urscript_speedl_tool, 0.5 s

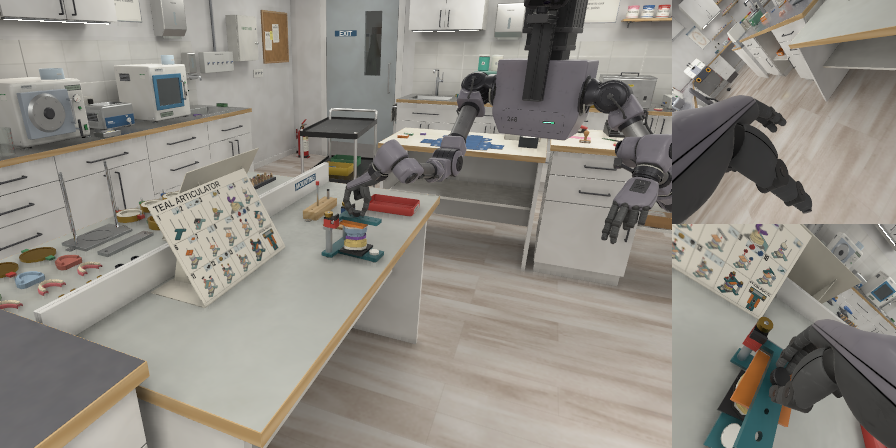R 67 497 1356, -1 100 0, -85 -1 53, 24, tips 15 27 124, 22 67 125, 5 66 125, -12 43 56, -28 40 51. L 710 436 1045, 0 100 0, 76 0 66, 96, tips 15 10 124, 26 -103 125, 5 -104 125, -11 -40 66, -27 -37 59. Base. Camera 650, 0 37 93, 100 0 0

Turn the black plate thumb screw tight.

speedl(in_tool([-0.002, -0.001, 0.000, 0.01, 0.02, -2.09]), a=5) # right
rq_move(179) # right
set_thumb([0.001, -0.005, 0.000]) # right
set_index([0.000, 0.005, 0.001]) # right
set_middle([0.000, 0.006, 0.000]) # right
set_ring([0.000, -0.002, 0.006]) # right
set_little([0.000, -0.002, 0.005]) # right
speedl(in_tool([0.000, 0.000, 0.000, 0.00, 0.00, 0.00]), a=5) # left
rq_move(0) # left
set_thumb([0.000, 0.000, 0.000]) # left
set_index([0.000, 0.000, 0.000]) # left
set_middle([0.000, 0.000, 0.000]) # left
set_ring([0.000, 0.000, 0.000]) # left
set_little([0.000, 0.000, 0.000]) # left
set_base([0.000, 0.000, 0.000])
